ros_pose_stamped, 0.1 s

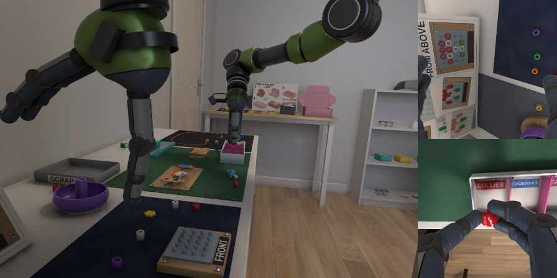R 365 -343 71, 0 0 -100, 13 -99 0, 7, tips 0 -13 145, 12 9 146, -12 13 146. L 451 265 162, 50 0 -87, -87 0 -50, 126, tips 0 75 145, 12 -74 147, -12 -74 147. Base. Camera 257 520 233, 21 -96 -19, -97 -22 4
right_pose: {position: {x: 0.3651, y: -0.3434, z: 0.0715}, orientation: {x: -0.998, y: -0.067, z: 0.001, w: 0.001}}
right_gripper: {position: 0.0072}
right_thumb: {thumb_x: 0.0000, thumb_y: -0.0135, thumb_z: 0.1450}
right_index: {index_x: 0.0115, index_y: 0.0088, index_z: 0.1460}
right_middle: {middle_x: -0.0115, middle_y: 0.0130, middle_z: 0.1460}
left_pose: {position: {x: 0.4508, y: 0.2654, z: 0.1616}, orientation: {x: -0.683, y: 0.684, z: -0.182, w: 0.182}}
left_gripper: {position: 0.1261}
left_thumb: {thumb_x: 0.0000, thumb_y: 0.0752, thumb_z: 0.1454}
left_index: {index_x: 0.0115, index_y: -0.0741, index_z: 0.1465}
left_middle: {middle_x: -0.0115, middle_y: -0.0741, middle_z: 0.1465}
base: {forward: 0.0000, left: 0.0000, turn_left: 0.000}

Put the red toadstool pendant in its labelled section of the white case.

right_pose: {position: {x: 0.3654, y: -0.3956, z: 0.0607}, orientation: {x: -0.999, y: -0.049, z: 0.002, w: -0.003}}
right_gripper: {position: 0.0000}
right_thumb: {thumb_x: 0.0000, thumb_y: -0.0071, thumb_z: 0.1427}
right_index: {index_x: 0.0115, index_y: 0.0039, index_z: 0.1442}
right_middle: {middle_x: -0.0115, middle_y: 0.0068, middle_z: 0.1438}
left_pose: {position: {x: 0.4508, y: 0.2653, z: 0.1616}, orientation: {x: -0.683, y: 0.684, z: -0.182, w: 0.182}}
base: {forward: 0.0001, left: -0.0001, turn_left: 0.000}
